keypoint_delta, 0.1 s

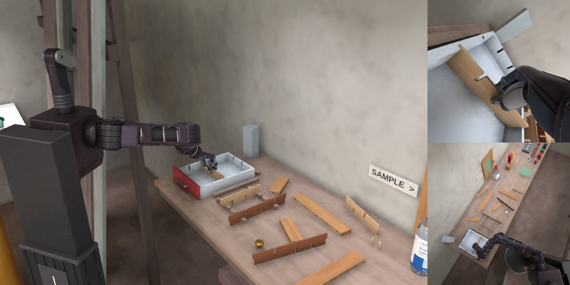R -52 886 1648, 25 95 -16, 82 -13 56, 0, tips 13 34 104, 20 46 105, 6 47 105, -8 32 50, -18 34 43. Base. Camera 1796, -2 41 91, 100 5 0

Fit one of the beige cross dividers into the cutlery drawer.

R500506498502500501502499501t503526487i497487494m499487492r500500500l500500500 B500500500
